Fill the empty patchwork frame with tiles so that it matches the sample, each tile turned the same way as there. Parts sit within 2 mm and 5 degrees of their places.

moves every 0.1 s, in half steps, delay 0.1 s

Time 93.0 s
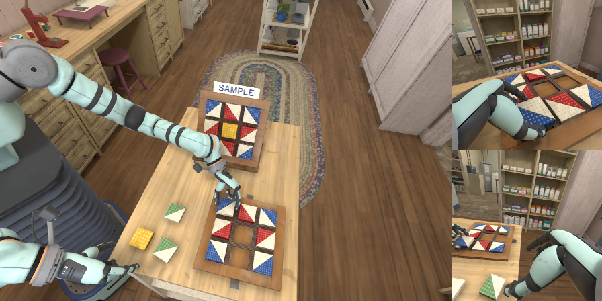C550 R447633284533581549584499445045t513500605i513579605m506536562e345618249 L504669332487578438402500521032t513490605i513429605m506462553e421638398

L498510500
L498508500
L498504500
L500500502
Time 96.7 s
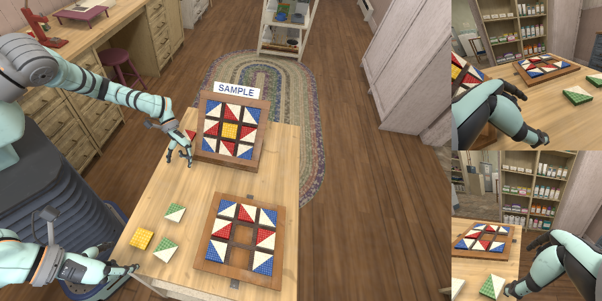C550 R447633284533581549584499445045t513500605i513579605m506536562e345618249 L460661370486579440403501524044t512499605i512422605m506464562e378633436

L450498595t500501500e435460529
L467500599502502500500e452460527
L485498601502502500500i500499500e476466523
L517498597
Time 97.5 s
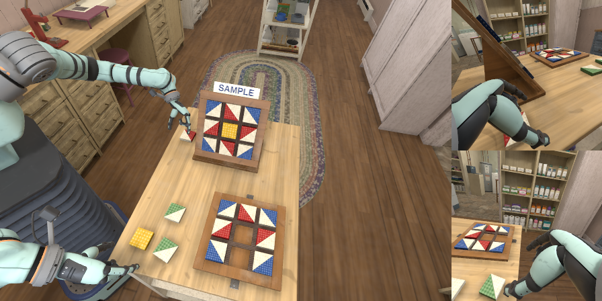C550 R447633284533581549584499445045t513500605i513579605m506536562e345618249 L458663410484579441404500527045t512500605i512421605m506464562e371621447

L513532514
L501520504
hold
hold
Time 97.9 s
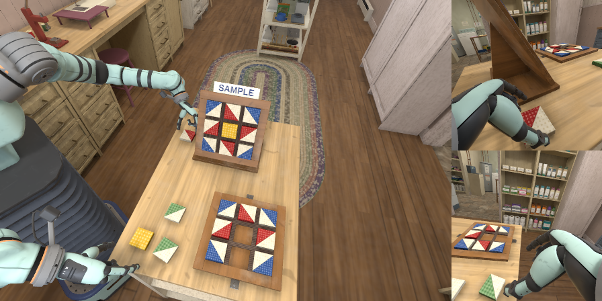C550 R447633284533581549584499445045t513500605i513579605m506536562e345618249 L463669415483580442404500528045t512500605i512421605m506464562e376623445

hold
hold
hold
L496508499
L496520499
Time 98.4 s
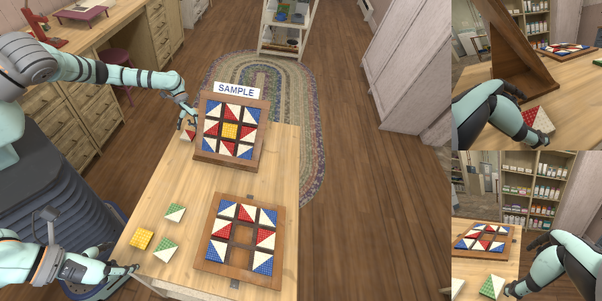C550 R447633284533581549584499445045t513500605i513579605m506536562e345618249 L463669415483580442404500528045t512500605i512421605m506464562e376623445

L498522500
L498520500t500498500i500502500
L496512499t500492500i500508500
L498504500t500489500i500511500
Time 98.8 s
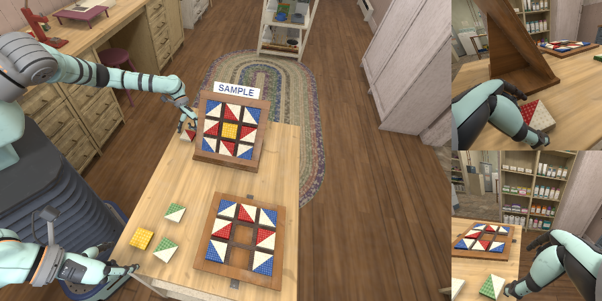C550 R447633284533581549584499445045t513500605i513579605m506536562e345618249 L463674415483580442404500528045t512500605i512421605m506464562e377626443

L498500500t500489500i500511500
Lt500491500i500504500
Lt501499500i501503500
Lt501494500i501509500m500500498
Lt501489499i502514499m500500497
Li501513499
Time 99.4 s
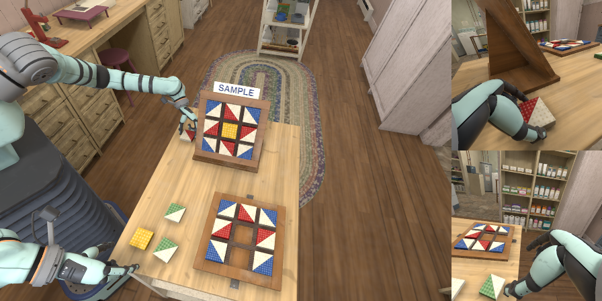C550 R447633284533581549584499445045t513500605i513579605m506536562e345618249 L463675415484580442404500528033t513493605i513430606m506463561e377627442

Lt500486498i501514498m500500497
Lt500486499
L498494501m500500497
L498476501
L494456500
L481440501m500500498
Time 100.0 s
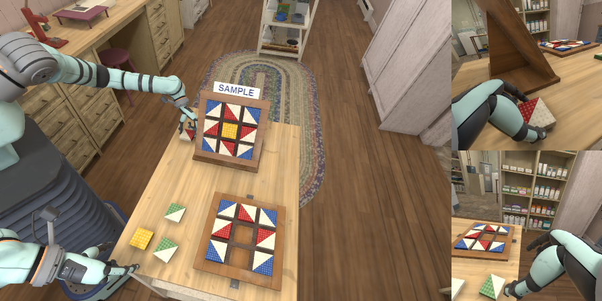C550 R447633284533581549584499445045t513500605i513579605m506536562e345618249 L463673415484580442404500528033t512493605i513431605m506463556e377626443

L467432500e466470522
L450452475e451484508
L440482444t501485499m500499498
L449496422498498500500
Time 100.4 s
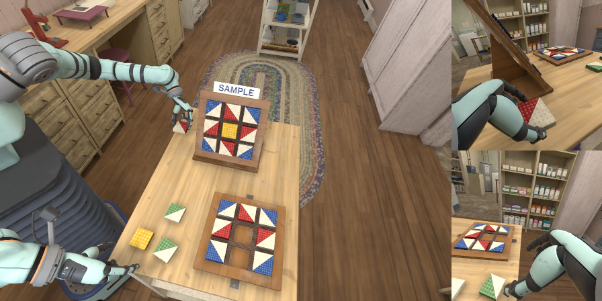C550 R447633284533581549584499445045t513500605i513579605m506536562e345618249 L456662413484580443404500528033t512493605i513431605m506463555e369620447

L461498406
L469496400
L476496399500500502500e495526480
L476498397
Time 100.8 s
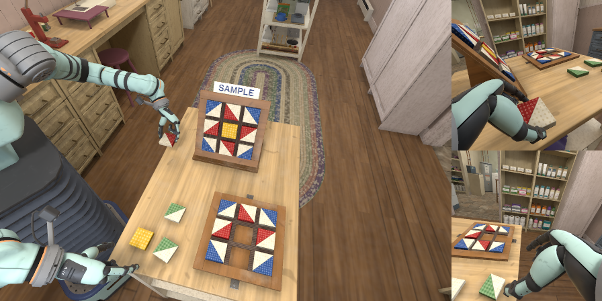C550 R447633284533581549584499445045t513500605i513579605m506536562e345618249 L447661394485580442404501526033t512492605i513431605m506462553e361622445

L478496398
L484496399498498500500e512548460
L494496400e521558448
L509496399e539558442
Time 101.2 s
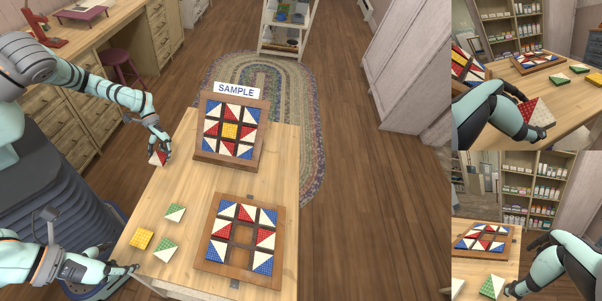C550 R447633284533581549584499445045t513500605i513579605m506536562e345618249 L443662371485580442403500525033t512492605i513431605m506462553e362631437

L521496400
L534496405500498498500
L546496413
L559496422
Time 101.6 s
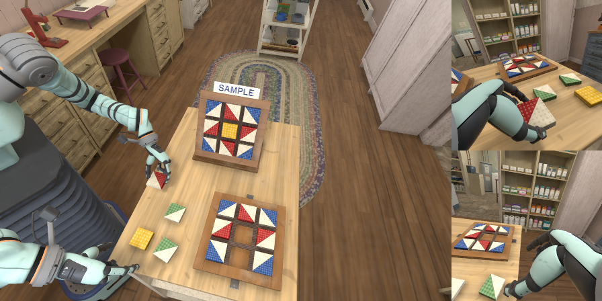C550 R447633284533581549584499445045t513500605i513579605m506536562e345618249 L448662349485580442403500525033t512492605i513431605m506462553e374643423

L567496428500498500500e581524429
L574496434e579516429
L579496439e580506433
L582496442
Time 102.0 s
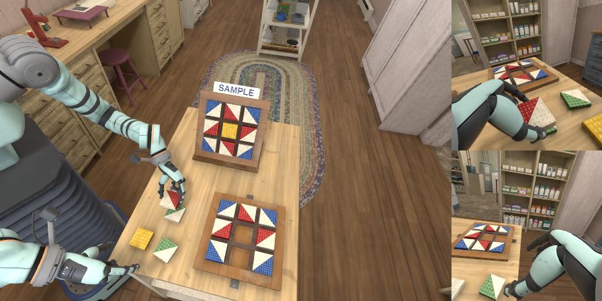C550 R447633284533581549584499445045t513500605i513579605m506536562e345618249 L463662332485580441403500524033t512492605i513431605m506462553e392649408

L582496442500498498500
L582496442
L582496442
L582496444
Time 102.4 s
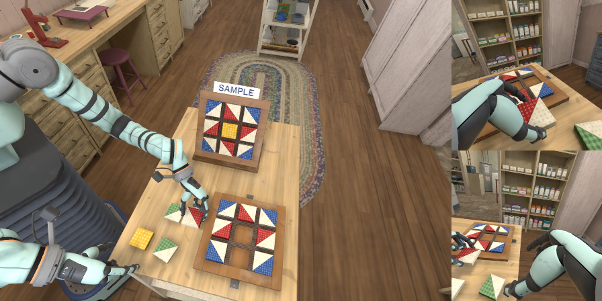C550 R447633284533581549584499445045t513500605i513579605m506536562e345618249 L482662318486580442403500524033t512492605i513431605m506462553e409646394

L582496444500496498500
L582496444
L579498445
L572508450
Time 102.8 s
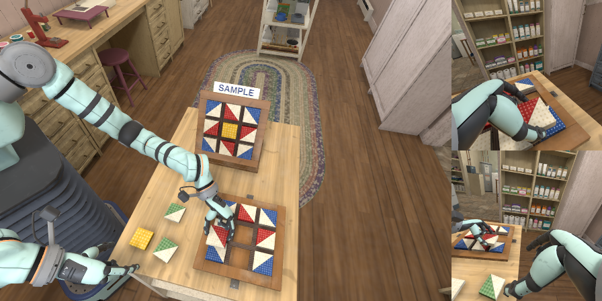C550 R447633284533581549584499445045t513500605i513579605m506536562e345618249 L500662304486580442403500523033t512492605i513431605m506462553e424638379

L557522461
L532530479t502486499
L512532495
L501518502
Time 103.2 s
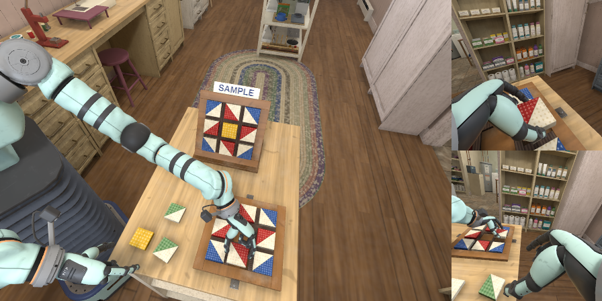C550 R447633284533581549584499445045t513500605i513579605m506536562e345618249 L513667295486580442403500523033t513492605i513431605m506462553e434628366

L497504503
L497498503500498500500
hold
hold
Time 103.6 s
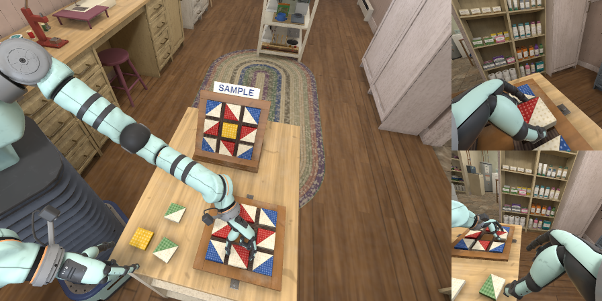C550 R447633284533581549584499445045t513500605i513579605m506536562e345618249 L514670295487580441402500522033t513492605i513431605m506462553e434627365

L498502500
L498508500
L496506499
L496502499
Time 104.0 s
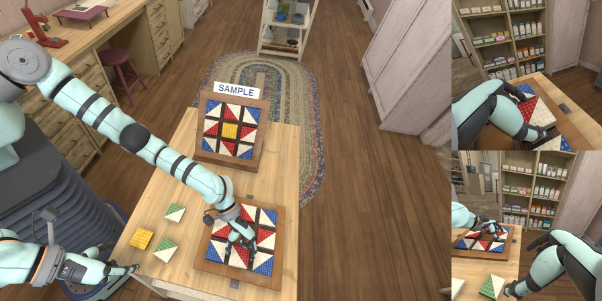C550 R447633284533581549584499445045t513500605i513579605m506536562e345618249 L514671295487580441402500521033t513492605i513431605m506462553e434627364

L500500502
L501498504
L503498505
L503500505
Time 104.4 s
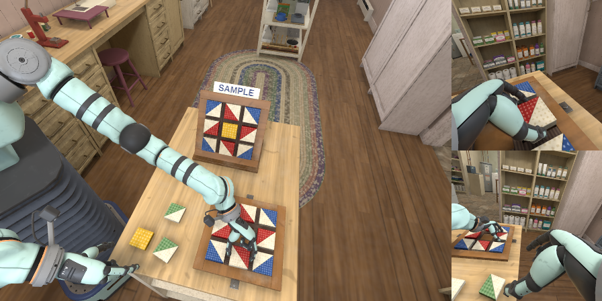C550 R447633284533581549584499445045t513500605i513579605m506536562e345618249 L514672295487580441402500521033t514493605i513431605m506462553e434626364

L498498501
L494498499
Lt500484499
hold
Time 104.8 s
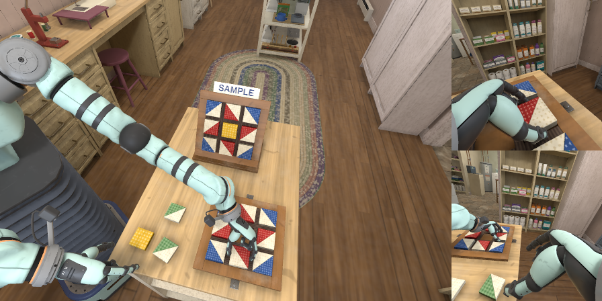C550 R447633284533581549584499445045t513500605i513579605m506536562e345618249 L515673296487580441402500522034t514494605i513432605m506462553e435626363

hold
Lt499493500i500506500
L498494500t500501500i500501500
Li500499500
Lt500502500i500499500
Lt500502500i500498500
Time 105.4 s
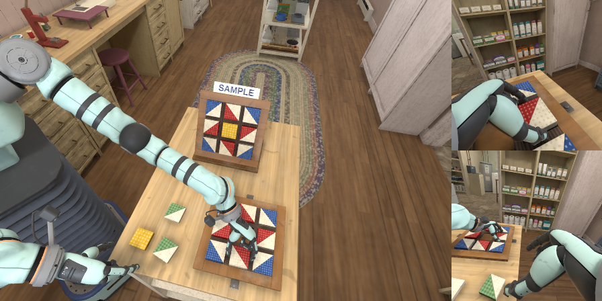C550 R447633284533581549584499445045t513500605i513579605m506536562e345618249 L515673295487580441402500521036t513495605i513431605m506462553e435626363

Lt500502500i500497500
Lt500504500i500493500m500501503
Lt500502500m500501506
Lt499500500m500501507
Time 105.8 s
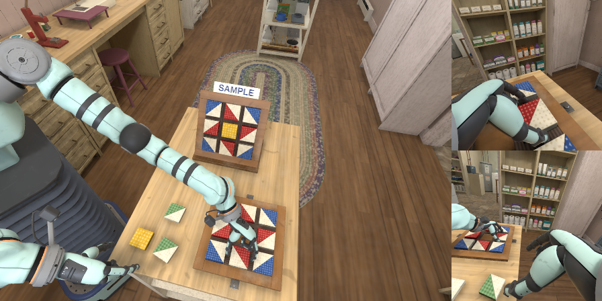C550 R447633284533581549584499445045t513500605i513579605m506536562e345618249 L515673295487580441402500521040t513498605i513428605m506463553e435626363

Li500494500
L496492499m500500504
L498476500i500493499
L494458500i500493499
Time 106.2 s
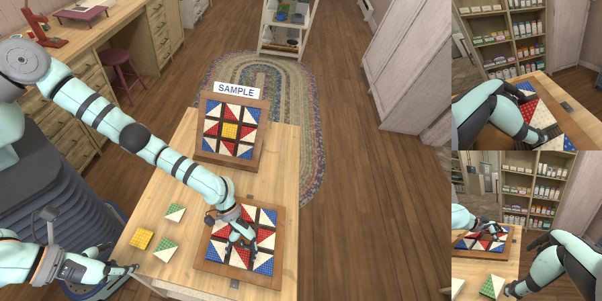C550 R447633284533581549584499445045t513500605i513579605m506536562e345618249 L515672295487580441402500521040t513498605i513427606m506464561e435626363

L472448503i499493499
L447448507498502500500t500501500i499499500
L419466513i500502500
L399486516500504500500
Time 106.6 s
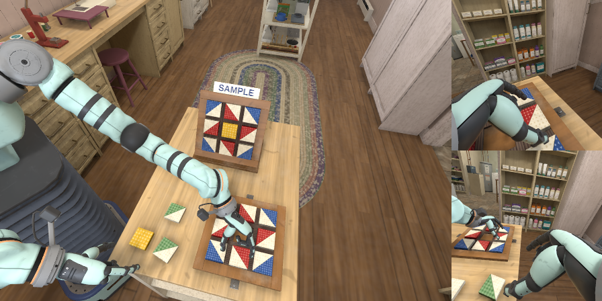C550 R447633284533581549584499445045t513500605i513579605m506536562e345618249 L509663296487580441402500522044t512498605i512420605m506464562e431632369

L393494517500506500500
L393496515498506501500e430548534
L393500515
L393500515500504502500t500501500i500499500
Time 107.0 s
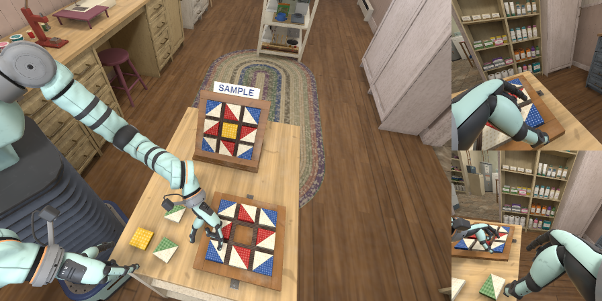C550 R447633284533581549584499445045t513500605i513579605m506536562e345618249 L487661300487580441403501524043t512499605i513422605m506464562e416644379

L391498514500506502500
L391498514498506501500
L393498515498506501500
L393500515t500501500e431514537
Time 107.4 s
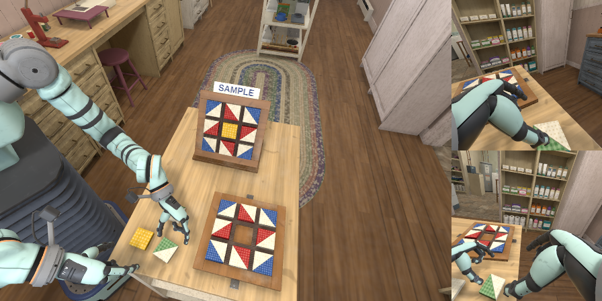C550 R447633284533581549584499445045t513500605i513579605m506536562e345618249 L464661304485579441403501526044t512500605i513422605m506464562e399651387

L402510513500504502500e451504550
L417520510500506502500e462498552
L447530507e473496535
L476534504
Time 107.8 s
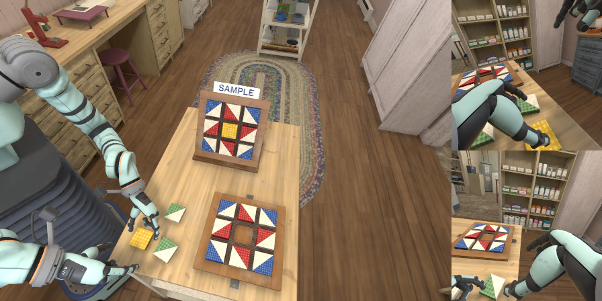C550 R447633284533581549584499445045t513500605i513579605m506536562e345618249 L443664307483579441404501529045t512501605i513422605m506464562e386653397

L492520500
L496504499
L498498501
hold
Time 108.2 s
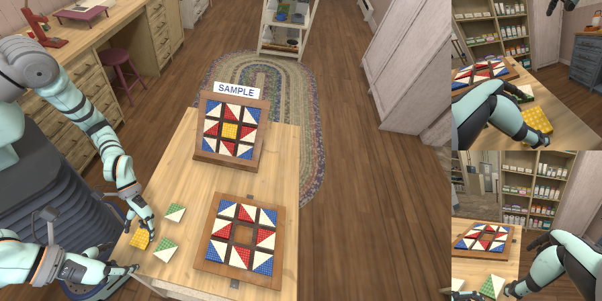C550 R447633284533581549584499445045t513500605i513579605m506536562e345618249 L440669307482579441404500529045t512501605i513422605m506464562e383653399

hold
hold
L500510500
L502522500
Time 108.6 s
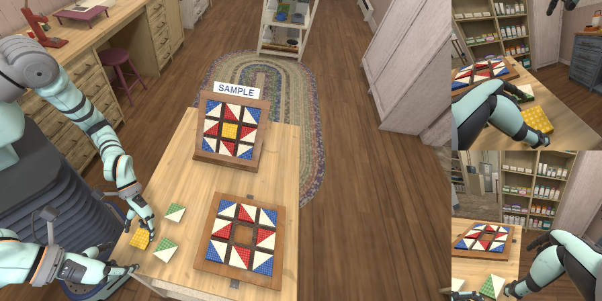C550 R447633284533581549584499445045t513500605i513579605m506536562e345618249 L440669308482579441404500530045t512501605i513422605m506464562e383653399

L500522502
L498518501t500498500i500504500
L498512500t500493500i500510500
L498506500t500489500i500513500
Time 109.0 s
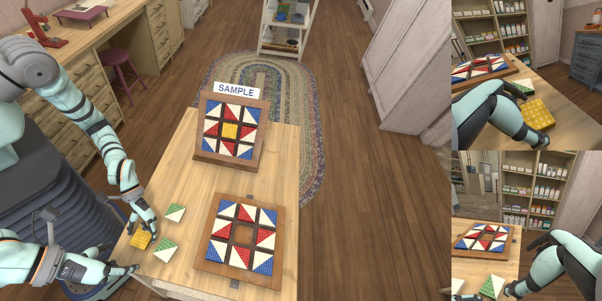C550 R447633284533581549584499445045t513500605i513579605m506536562e345618249 L441675308482579441404500530043t512500605i513424605m506464562e383652400

Lt500490500i500511500
Lt500498500i500501500
Lt500498500i500505500
Lt501492500i501511499m500500498
Lt501488500i502515499m500500497
Li501513499
Lt500485499i501514498m500500497
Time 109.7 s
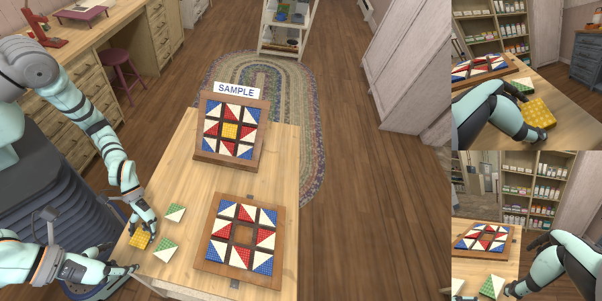C550 R447633284533581549584499445045t513500605i513579605m506536562e345618249 L441675308482579441404500530034t513495605i513433605m506464560e383652400

Lm500500497
L498494500
L498476500m500500497
L502454500
L522438501
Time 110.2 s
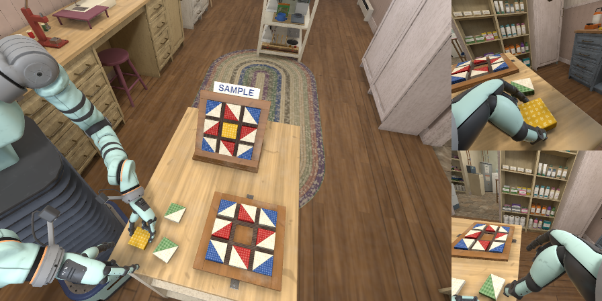C550 R447633284533581549584499445045t513500605i513579605m506536562e345618249 L441673308482579441404500530033t512494605i513433605m506464556e383653400

L549436504500498500500m500499498
L575458504500496500500
L598482506
L605492508500496500500
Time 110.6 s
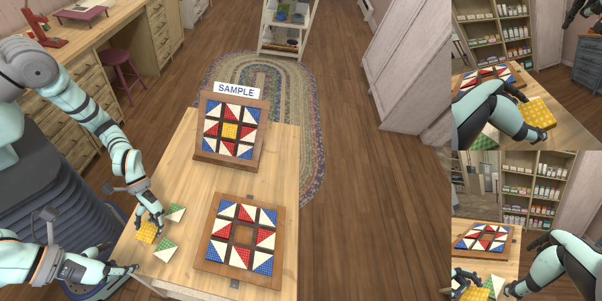C550 R447633284533581549584499445045t513500605i513579605m506536562e345618249 L451662308483579441404500528034t512494605i513433605m506463554e393651397

L607494508
L605496508499496498500
L605496508500494498500
L605496508500494498500
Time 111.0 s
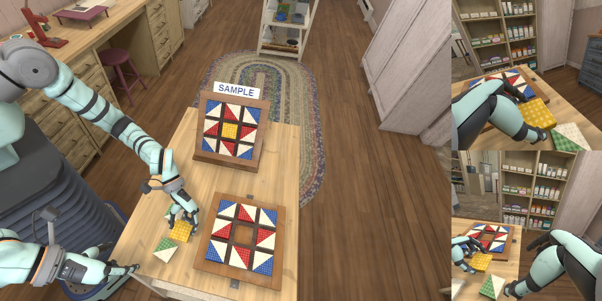C550 R447633284533581549584499445045t513500605i513579605m506536562e345618249 L476662310483578440404500526034t512494605i513433605m506463553e410646394

L605496508500496498500
L605496508500496498500
L603498507500494498500
L595508507
